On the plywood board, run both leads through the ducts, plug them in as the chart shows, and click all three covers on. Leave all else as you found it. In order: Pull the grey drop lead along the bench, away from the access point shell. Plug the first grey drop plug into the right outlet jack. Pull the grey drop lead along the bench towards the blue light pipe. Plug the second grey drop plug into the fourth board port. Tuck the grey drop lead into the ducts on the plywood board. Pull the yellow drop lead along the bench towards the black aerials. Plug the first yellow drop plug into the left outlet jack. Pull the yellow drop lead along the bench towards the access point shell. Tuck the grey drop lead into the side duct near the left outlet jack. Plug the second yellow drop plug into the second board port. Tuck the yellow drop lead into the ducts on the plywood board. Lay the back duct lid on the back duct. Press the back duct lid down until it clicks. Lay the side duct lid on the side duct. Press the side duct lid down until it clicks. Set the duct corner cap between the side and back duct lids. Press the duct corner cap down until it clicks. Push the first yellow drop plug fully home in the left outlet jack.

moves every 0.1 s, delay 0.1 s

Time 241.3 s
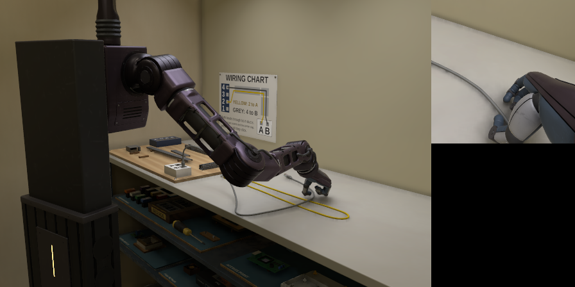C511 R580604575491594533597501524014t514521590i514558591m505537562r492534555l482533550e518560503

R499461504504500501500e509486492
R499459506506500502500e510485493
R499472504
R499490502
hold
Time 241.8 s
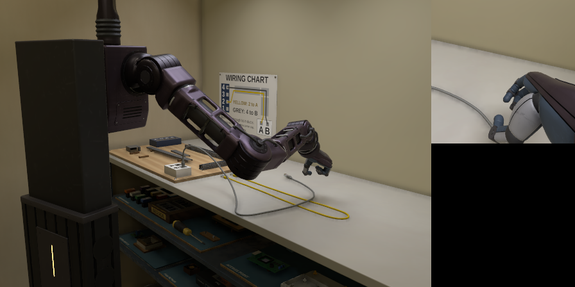C511 R580588577490592539597501524014t514521590i514558591m505537562r492534555l482533550e521555500

hold
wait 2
R499500501
R499501504501498500500e503496500
R500504508501495501500e509489500
R503507510501493501500e515481500
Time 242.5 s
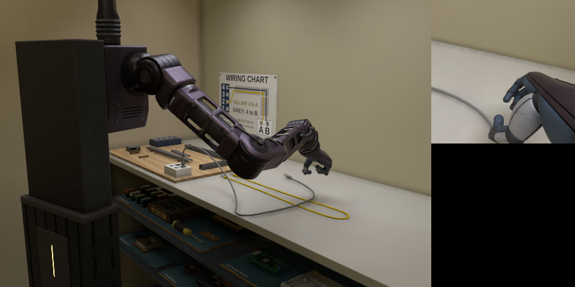C511 R580588578489591539597501525014t514521590i514558591m505537562r492534555l482533550e522554500

R508509507501493501500e518476500
R514509498501495501500e518472499
R519508488e516471497
R523505480501502499500e513472495
R522501477501504498500e509477494
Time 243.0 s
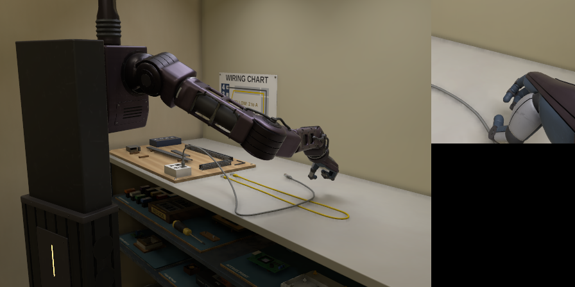C511 R586592578484591539594502534014t514521590i514558591m505537562r492534555l482533550e530542500

R517499481e505484496
R509499490500502499500e503492499
hold
hold
hold
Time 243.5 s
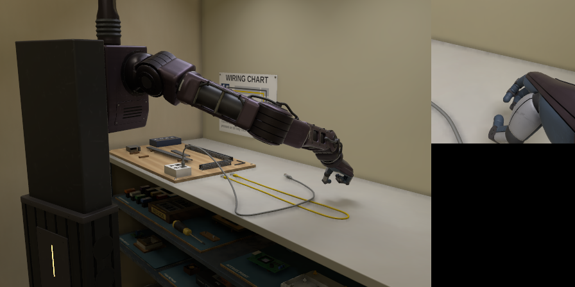C511 R593593571487591541595500530014t514521590i514558591m505537562r492534555l482533550e533535498

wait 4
R498499501
hold
hold
hold
B501504502
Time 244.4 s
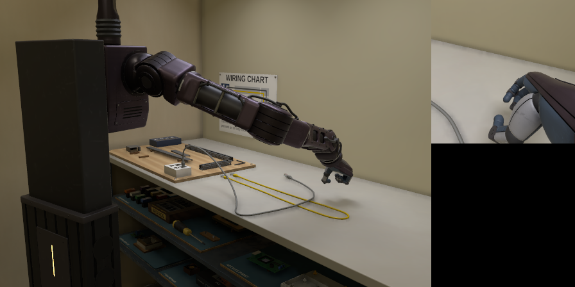C511 R593593571487591541595500530014t514521590i514558591m505537562r492534555l482533550e533535498

B506514508
B511529517
B516542524
B518549529
B519550529
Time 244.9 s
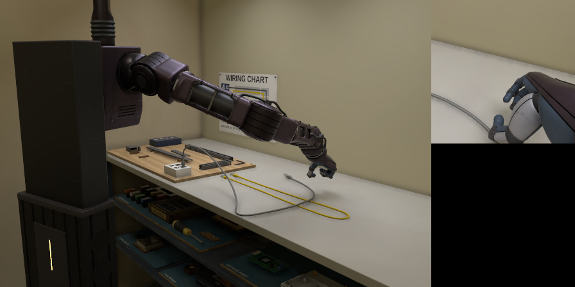C511 R585593588485590540594500534014t514521590i514558591m505537562r492534555l482533550e528534513

B517546527
B514537521
B508522513
B503508505
hold
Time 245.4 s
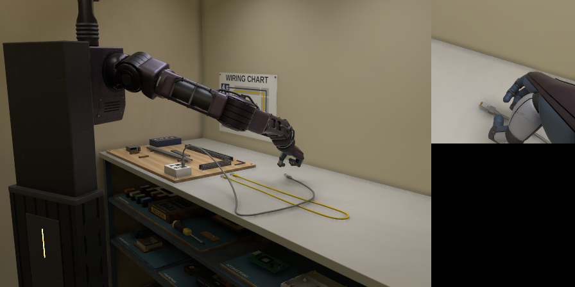C511 R566593623482591538591500542014t514521590i514558591m505537562r492534555l482533550e517535541

hold
hold
hold
hold
hold
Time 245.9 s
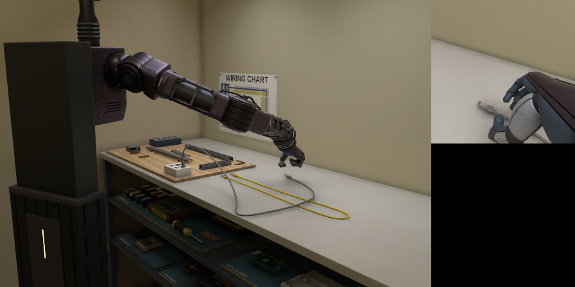C511 R566593622482591538591500542014t514521590i514558591m505537562r492534555l482533550e517535541

hold
R502516511499501500500
R504531520498501499500
R503532519
R501524509499501499500
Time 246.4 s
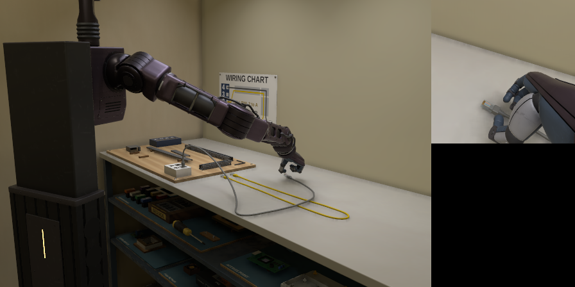C511 R568601627483591537591500542014t514521590i514558591m505537562r492534555l482533550e515540547

R500512502
hold
hold
hold
R499500501
R499501500
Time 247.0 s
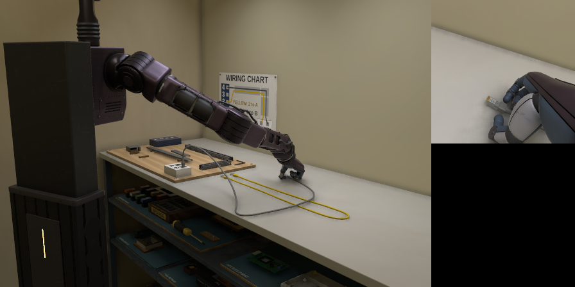C511 R568606628484591537591500541014t514521590i514558591m505537562r492534555l482533550e514544552

R499502500
R498503500
R499499500
R499499500
Ri500500501
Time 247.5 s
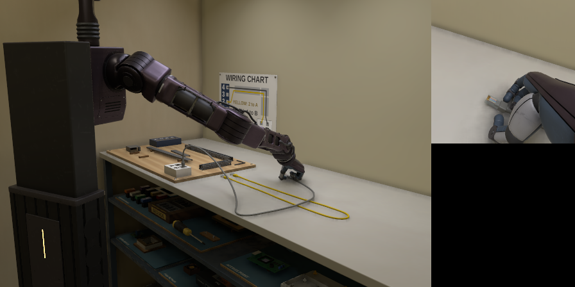C511 R568606628483591537591500541013t515521590i514558591m505537562r492534555l482533550e514545553

hold
hold
hold
Rt500503500i500496500
Rt500505500i500495500
Ri501495500
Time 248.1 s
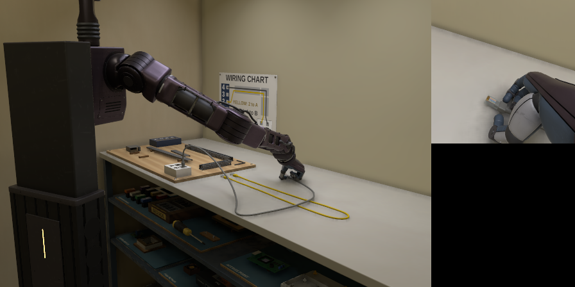C511 R569606628484591537591500541013t515522590i514557592m505537562r492534555l482533550e514545553

Ri501495500
Ri501495500
Rt500501500i500495500
R498500500t500497500i500499500
R498501500t500500499i500498499r500500499
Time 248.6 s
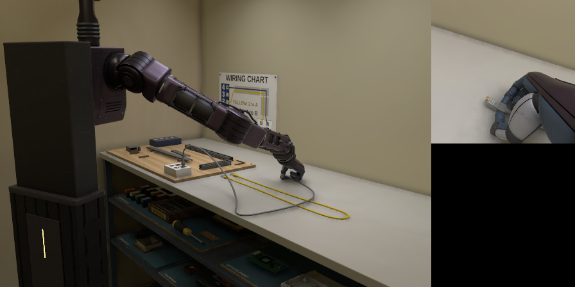C511 R569606628484591537591500541005t515526591i515549592m505537562r492534555l482533550e514545553

Rt500504498i501496497m500500497r500500497l500500498
Rl501500498
Ri501496498
Rt500504499m500500497r500500498l501501498
Ri500496499r500500498
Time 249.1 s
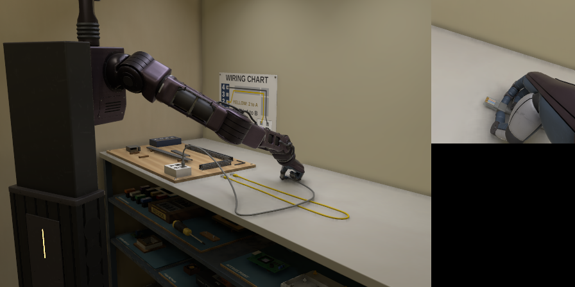C511 R568606628484591537591500541004t515526589i516549591m505537559r492534553l482533548e514545553

Rm500500497r500500498l500500498
hold
R499499500501500500500t500504499i501495498m500500497r500500498l500500498
R498496500505500502500
R497492500511500505500
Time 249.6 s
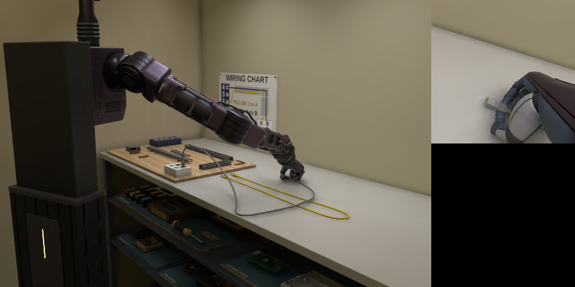C511 R568606628483591537591500541004t515526590i515548591m506537556r492534550l482533545e514545552

R497490500516500507500i501496499m500501498r500501498l500501499
R498492499518500508500t500502499i500498499m500501499r500501499
R499494500518500508500m500500501r500502500l500501500
R499496500518500508500m500499503r500501501l500500501
R498496500518500508500r500500502
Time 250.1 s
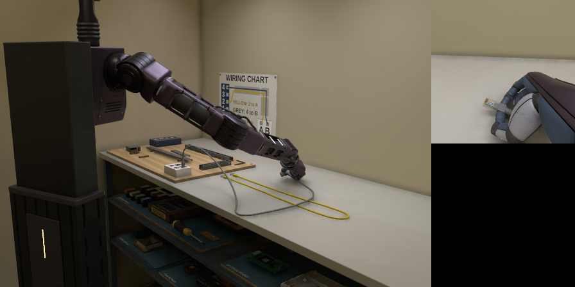C511 R568602628472573562591500541004t514526590i515549592m506537554r492535549l482535544e512548550

R498496500518500507500
R498497501512500505500
R498499501505500502500
hold
hold
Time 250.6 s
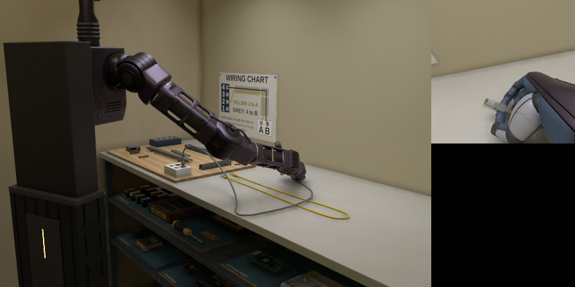C511 R567601629466556576591500541004t514526590i515549592m506537556r492535550l482534545e507555553

Rt501504499i501496498m500500501l500499501
Rt501506498i501493497m500501500
Rt501507498m500501499r499501498l500500499
Rm500500498
Rt501507497i502493496m500500498
Rm500500498r500501498l500501499
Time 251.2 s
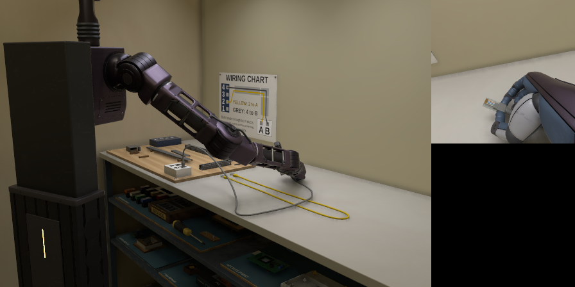C511 R567601629466556576591500541003t515527590i515548592m506537555r491535549l482534544e507555553

R499499500501500500500
hold
hold
hold
hold
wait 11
